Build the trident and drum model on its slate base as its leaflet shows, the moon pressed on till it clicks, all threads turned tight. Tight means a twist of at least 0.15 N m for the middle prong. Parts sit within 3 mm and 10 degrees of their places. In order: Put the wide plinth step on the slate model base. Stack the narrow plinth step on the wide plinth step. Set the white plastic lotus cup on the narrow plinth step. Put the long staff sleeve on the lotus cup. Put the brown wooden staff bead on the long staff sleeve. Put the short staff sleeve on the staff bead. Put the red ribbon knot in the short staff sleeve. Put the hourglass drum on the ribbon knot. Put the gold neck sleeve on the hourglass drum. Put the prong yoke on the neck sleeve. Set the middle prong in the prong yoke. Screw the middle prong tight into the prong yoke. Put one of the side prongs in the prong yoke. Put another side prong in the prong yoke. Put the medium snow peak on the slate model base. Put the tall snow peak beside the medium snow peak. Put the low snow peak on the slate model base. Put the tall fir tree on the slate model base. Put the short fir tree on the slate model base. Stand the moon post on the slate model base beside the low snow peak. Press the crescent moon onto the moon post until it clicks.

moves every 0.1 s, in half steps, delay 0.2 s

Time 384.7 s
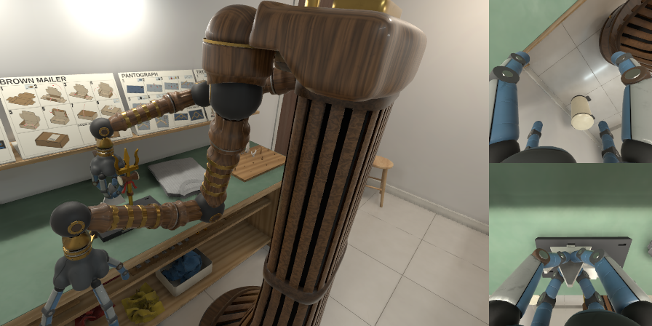C527 R377671496502600498600498500007t500486678i513499677m499513678r487501678e465570543 L407683381500600500558500582195t500610679i610500679m500390679r390500679e483643446

R506498501t498512492
Rt498512493
Rt498512493
Rt498512493
Rt498512493
Rt498512493m508483489
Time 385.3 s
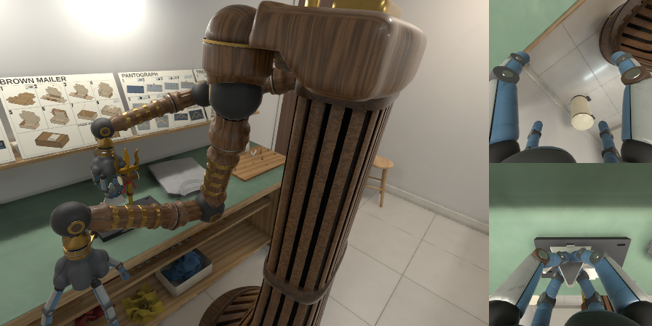C527 R378671496502600498600498500007t500486678i513499677m499513678r487501678e465570544 L407682381500600500558500582195t500610679i610500679m500390679r390500679e483643446

Rt498512493
Rt498512493
Rt498512493
R502500500t498512493
R502504500t498512493
R502510500498500500500t498512493
R504514501498502500500t498512493
R504516501498502500500t498512492
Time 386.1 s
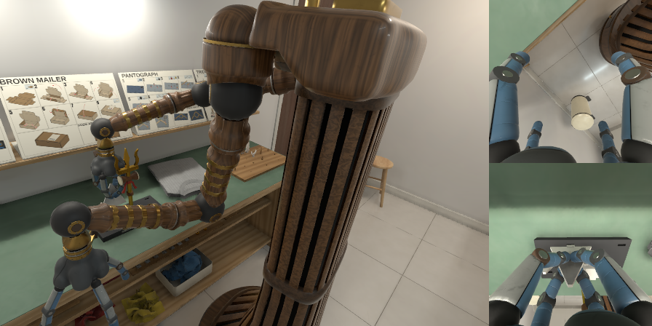C527 R378672496502600498600498500007t500486678i513499677m499513678r487501678e465570544 L407682381500600500558500582195t500610679i610500679m500390679r390500679e483643446

R502516500t498513492
R504514501t498513492
R504508501t498512493
Rt498512493
Rt498512493
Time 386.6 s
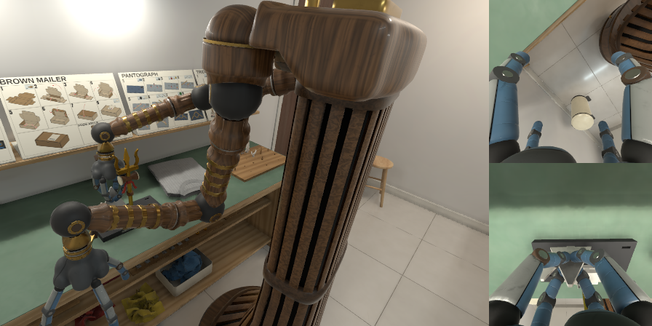C527 R377676496503600497600497499007t500486677i513499677m499513678r487501678e465573542 L407682381500600500558500582195t500610679i610500679m500390679r390500679e483643446

Rt498513493
Rt498513492
Rt498513492
Rt498513492
Rt498512492
Rt498512492
Rt498509495i491507495m504487492r511493494
Rt499503498i497503498m502495497r504497498
Rt500499500i501500500m500501500r499500500
Rt500499500i501500500m500501500r499500500
Rt500499500i502501500m501502500r498499500
Rt500498500i503501500m501502500r498499500
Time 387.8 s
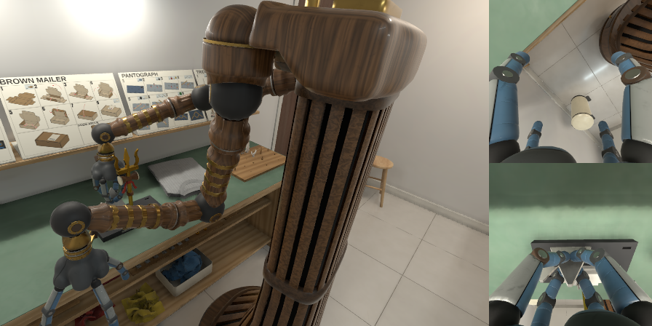C527 R377677496502600497600498499010t500484678i514498678m498514678r485502678e465574542 L407682381500600500558500582195t500610679i610500679m500390679r390500679e483643446

Rt500494500i507501500m501507500r494499500
Rt500486500i514502501m501515500r486498500
Rt500488500i512501501m501512500
Rt500494501m501508501r492499501
Rt500499501r497500501
Ri501501501
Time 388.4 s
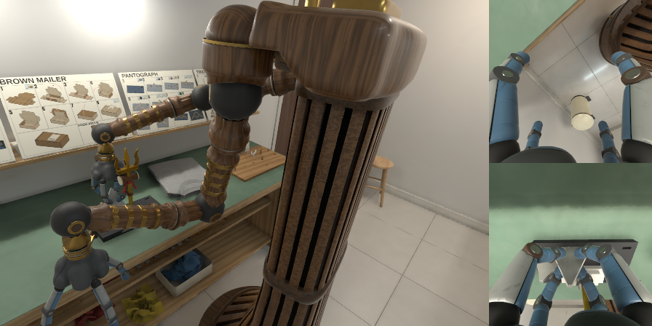C527 R377677496502600497600498500035t500472678i526499678m499526678r474500678e465574542 L407683381500600500558500582195t500610679i610500679m500390679r390500679e483643446

hold
hold
R504486501
R504470501
R504444503e495470515
R507424505500502500500e495458526
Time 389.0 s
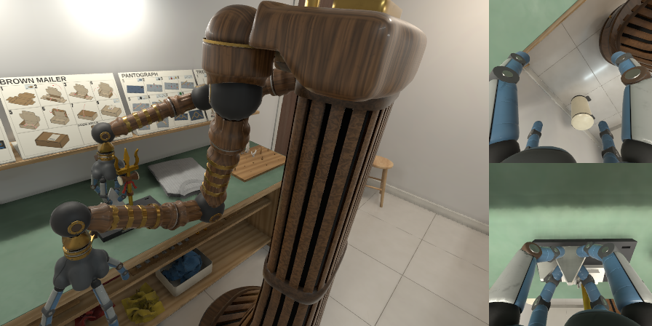C527 R377675496502600497600498500038t500471679i529500679m500529679r471500679e465573542 L407683381500600500558500582195t500610679i610500679m500390679r390500679e483643446

R514416521500510500500e504458545
R527424540498520500500e517468564
R543448565498534500500e537480586
R556470584496546499500e549490597
R567490590496552499500
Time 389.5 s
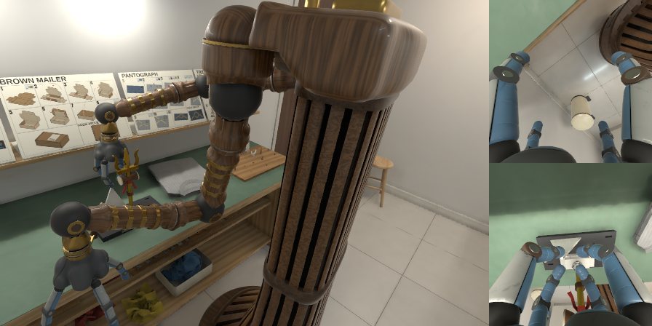C527 R381656502501600496599499489038t500471679i529500679m500529679r471500679e467563555 L407682381500600500558500582195t500610679i610500679m500390679r390500679e483643446

R573498589496554499500
R576504585496554499500e577514589
R576506583494554497500e580514582
R576508583494556497500e584516574
R578510584494556497500e589520569
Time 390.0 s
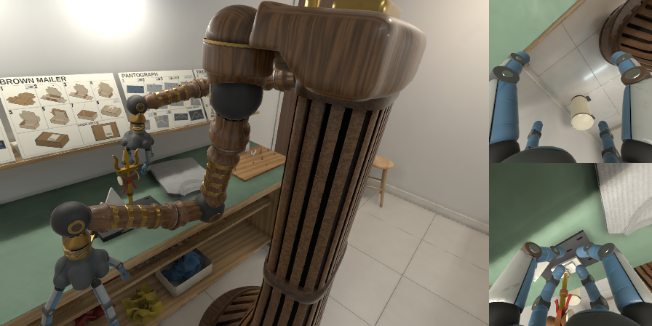C527 R397655523497600494585499447038t500471679i529500679m500529679r471500679e485563583 L407682381500600500558500582195t500610679i610500679m500390679r390500679e482643446

R578510584494556497500e592520564
R578512582494556497500e593522556
R577512581494556497500e598520551
R577510581492554497500e598522542
R577512581492554497500e601522537
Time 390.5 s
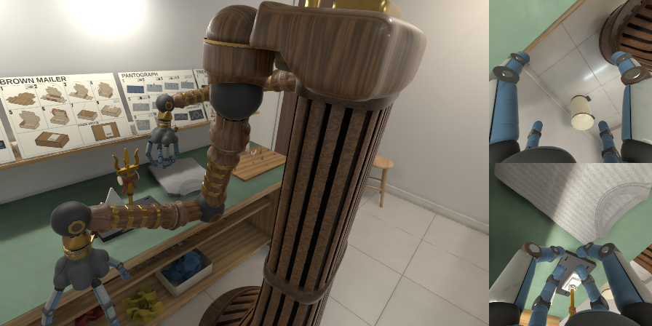C527 R419658548494599491541494409038t500471679i529500679m500529679r471500679e511568602 L407682381500600500558500582195t500610679i610500679m500390679r390500679e482643445

R577512581492554497500e602520531
R575512581492554497500e602522523
R575512581492556497500e601520517
R575514579492556497500e600520510
R575512579491554494500e597518506
